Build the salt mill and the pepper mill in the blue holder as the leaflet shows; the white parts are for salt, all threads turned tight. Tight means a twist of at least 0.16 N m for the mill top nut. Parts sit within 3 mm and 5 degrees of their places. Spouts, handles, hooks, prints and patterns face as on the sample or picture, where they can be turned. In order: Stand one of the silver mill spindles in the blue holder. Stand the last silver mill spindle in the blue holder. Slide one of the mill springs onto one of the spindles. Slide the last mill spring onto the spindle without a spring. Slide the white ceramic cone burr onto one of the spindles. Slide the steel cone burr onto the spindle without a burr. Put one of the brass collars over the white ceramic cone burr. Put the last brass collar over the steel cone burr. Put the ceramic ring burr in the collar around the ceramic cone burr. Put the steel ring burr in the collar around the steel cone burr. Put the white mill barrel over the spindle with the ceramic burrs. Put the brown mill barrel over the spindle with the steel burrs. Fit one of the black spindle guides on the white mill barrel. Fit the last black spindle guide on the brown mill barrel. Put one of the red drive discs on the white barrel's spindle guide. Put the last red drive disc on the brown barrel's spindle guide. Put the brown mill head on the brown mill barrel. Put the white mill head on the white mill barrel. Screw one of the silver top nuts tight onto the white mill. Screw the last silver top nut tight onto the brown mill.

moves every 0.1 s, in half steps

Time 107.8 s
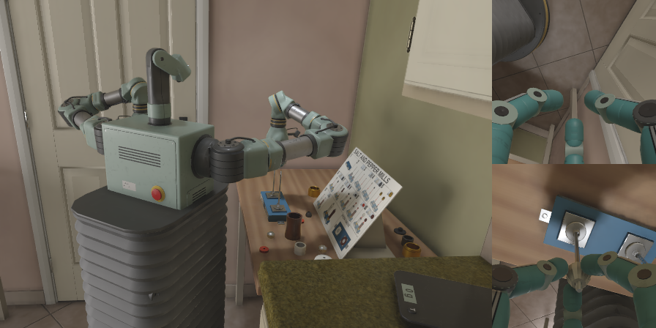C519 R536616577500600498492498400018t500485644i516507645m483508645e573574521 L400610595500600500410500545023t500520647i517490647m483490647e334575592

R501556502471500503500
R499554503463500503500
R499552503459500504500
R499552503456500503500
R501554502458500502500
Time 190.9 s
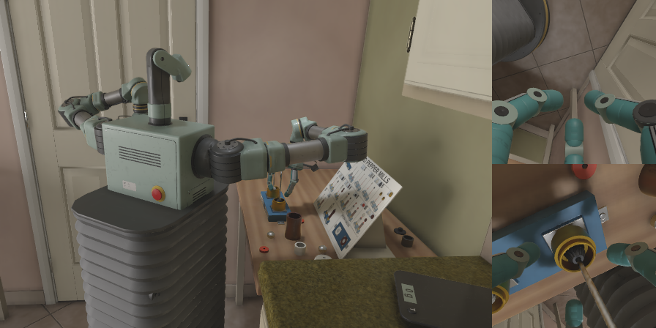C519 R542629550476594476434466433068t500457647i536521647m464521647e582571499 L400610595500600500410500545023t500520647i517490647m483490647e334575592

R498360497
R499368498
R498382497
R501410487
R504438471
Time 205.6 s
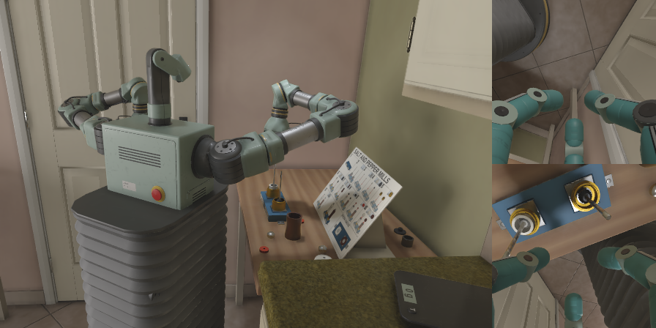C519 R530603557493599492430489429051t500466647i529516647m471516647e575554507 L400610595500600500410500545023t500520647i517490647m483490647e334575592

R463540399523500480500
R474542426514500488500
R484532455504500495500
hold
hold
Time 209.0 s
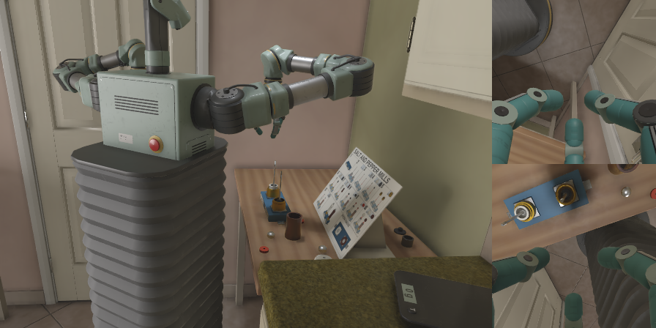C519 R526575545500600500430500429051t500466647i529516647m471516647e579522500 L400575595500600500410500545023t500520647i517490647m483490647e334540592

B499501495
B497502488
B496503479
B494505471
B492506463
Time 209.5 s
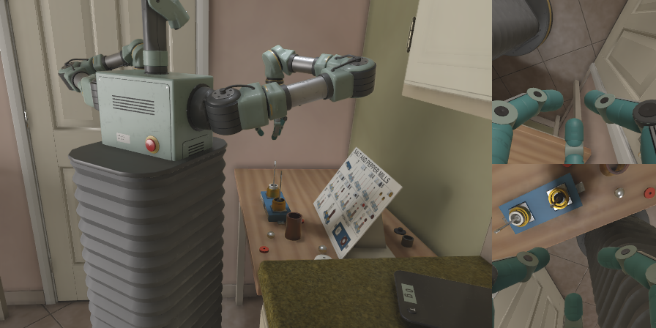C519 R527575539500600500426500433051t500466647i529516647m471516647e577522491 L404575596500600500413500549023t500520647i517490647m483490647e338540597

B490508455
B489509448
B488510442
B487511436
B486512431
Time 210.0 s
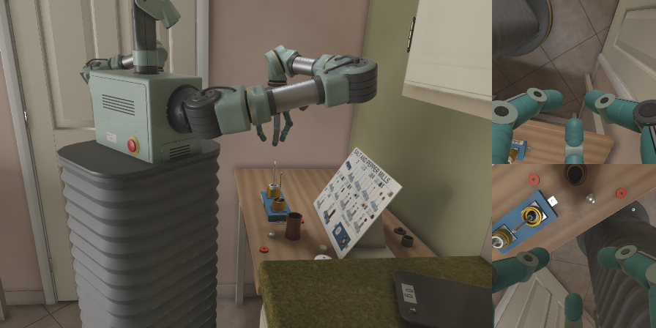C519 R527575519500600500414500448051t500466647i529516647m471516647e567522462 L418575599500600500424500565023t500520647i517490647m483490647e353540612

B485513426
B485514422
B484515418
B483515416
B483515415
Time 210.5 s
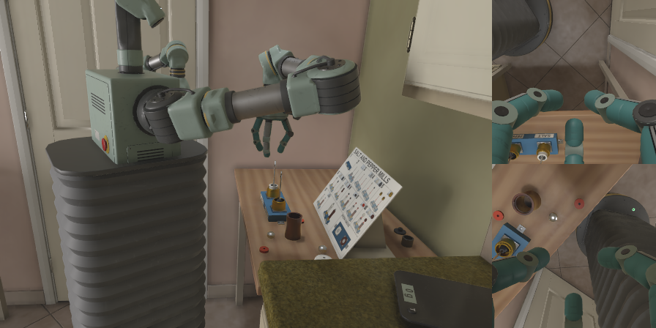C519 R521575489500600500403500475051t500466647i529516647m471516647e543522423 L439575597500600500446500584023t500520647i517490647m483490647e381540628

B483515415
B483515415
B483515416
B484515417
B484514420
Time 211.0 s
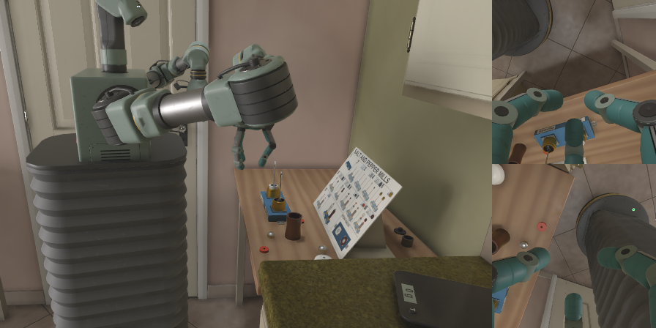C519 R505575461500600500400500506051t500466647i529516647m471516647e506522391 L460575589500600500475500597023t500520647i517490647m483490647e414540636

B484513424
B485512429
B487512433
B488511439
B489510445
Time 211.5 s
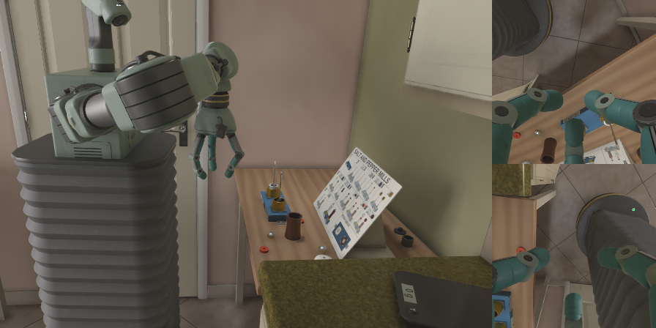C519 R486575442500600500405500531051t500466647i529516647m471516647e469522375 L475575577500600500500500600023t500520647i517490647m483490647e443540635

B490508452
B491507459
B493505467
B495504475
B497503484
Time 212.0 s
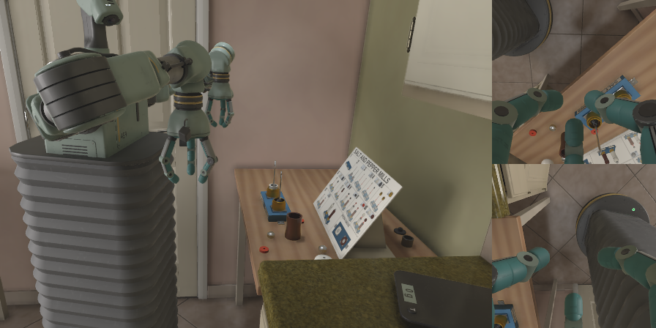C519 R473575434500600500410500544051t500466647i529516647m471516647e447522370 L481575570500600500514500599023t500520647i517490647m483490647e458540631

B498502492
B500501495
B502503492
B503506484
B504509475
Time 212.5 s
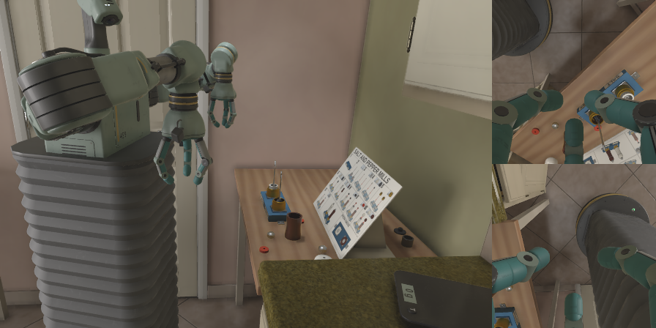C519 R471575433500600500412500547051t500466647i529516647m471516647e443522370 L484574568500600500518500598023t500520647i517490647m483490647e463540630

B506511467
B508514459
B509517452
B510519445
B511521439
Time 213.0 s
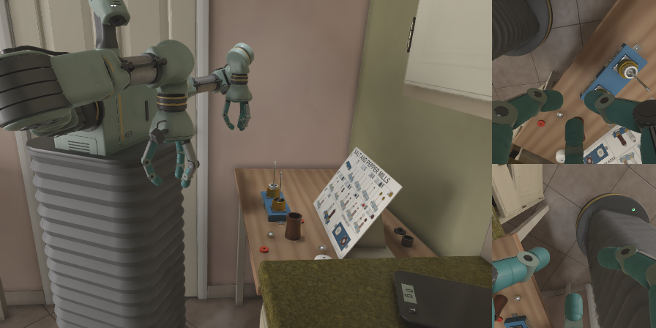C519 R465575429500600500420500561051t500466647i529516647m471516647e427522371 L500575560500600500533500594023t500520647i517490647m483490647e488540625

B512522434
B513524429
B515526424
B516527420
B516528418
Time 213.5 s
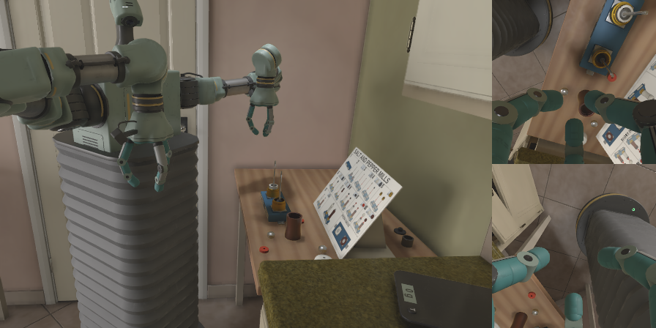C519 R454575424500600500439500579051t500466647i529516647m471516647e402522378 L522575542500600500557500582023t500520647i517490647m483490647e528540607

B516528416
B517529414
B517529414
B517529414
B516528416
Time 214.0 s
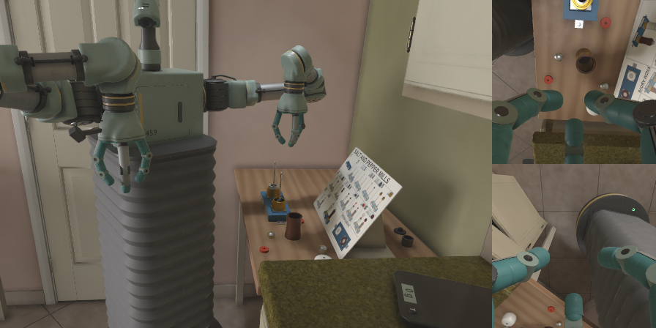C519 R440575423500600500467500594051t500466647i529516647m471516647e376522395 L541575513500600500579500561023t500520647i517490647m483490647e567540574

B516528417
B515527420
B515526423
B514524428
B513523433
